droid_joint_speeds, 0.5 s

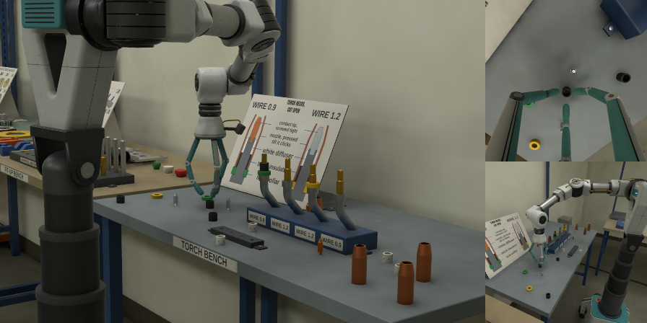R joints 90 -7 -122 55 -71 64 52, 549 163 46, 0 0 -100, -100 -9 0, 32, tips 0 -23 200, 20 11 200, -19 11 200. Torso joints 433. Base. Camera -884 -1366 482, 70 69 -17, 70 -71 1

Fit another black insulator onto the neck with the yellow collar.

[-0.10, -0.03, -0.03, -0.08, -0.03, -0.05, -0.03, 0.82, 0.000, 0.000, 0.000, 0.000, 0.000, 0.000, 0.000, 0.000, 0.000, 0.000, 0.000, 0.000, 0.000]
